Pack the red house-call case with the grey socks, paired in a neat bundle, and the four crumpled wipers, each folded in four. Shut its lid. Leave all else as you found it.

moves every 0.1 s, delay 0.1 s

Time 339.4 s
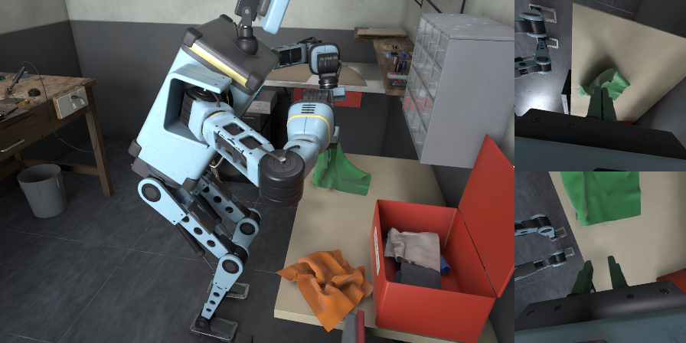C529 R548636501514597518595492469028e513600421 L567627566508594467597485481001e558582661

R495502498 L511471483494498500500e506488491
R495502498502499500500 L512472484494498500500e505488491
R495502498502499501500 L521479487495495498500e504492495
R496502498502500501500 L529488491495492496500
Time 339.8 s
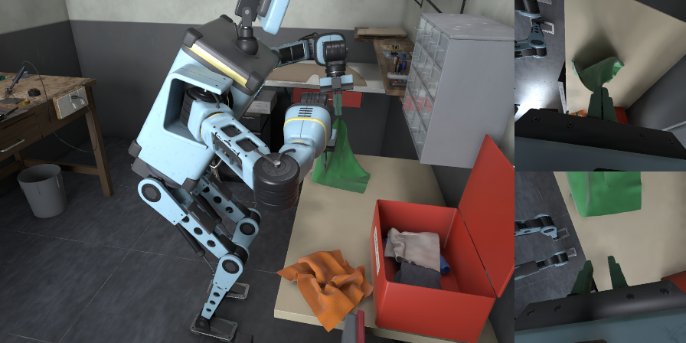C529 R546637500514597520595493469028e510601419 L574615559511591460598483487001e560577657

R497502499 L526494494496492496500
R498500499501500500500 L519495496497494497500
L510498498499497498500
R499500500
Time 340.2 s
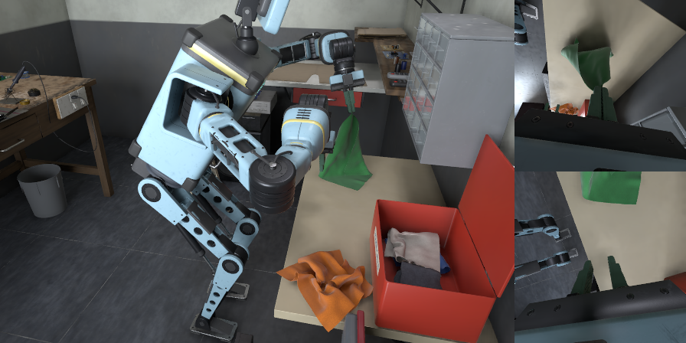C529 R545637499513597522595494469028e508601418 L582614557518589458598478496001e561577656

hold
L500500501
hold
hold
